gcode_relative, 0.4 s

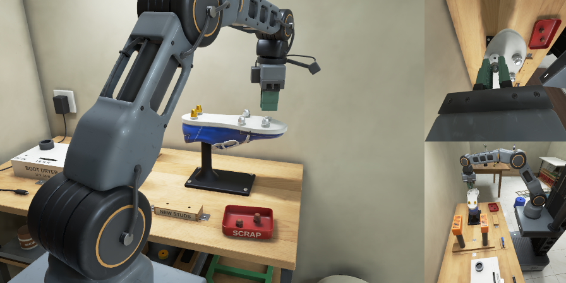R 585 -98 971, -1 0 -100, -93 -36 1, 15. Base. Camera -196 -277 1203, 85 36 -39, 39 -92 -1

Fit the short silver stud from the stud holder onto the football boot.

G91 G1 X-0.2 Y0.2 Z-2.3 A0.0 B0.0 C0.0 S0.0
